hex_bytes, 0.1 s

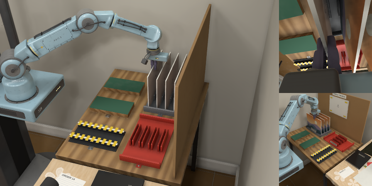R 38 975 1526, 1 100 0, 95 0 -31, 4. Base. Camera 1181, -2 60 80, 100 4 0

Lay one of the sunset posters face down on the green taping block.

7FC7BB76179C803801FFF800800800
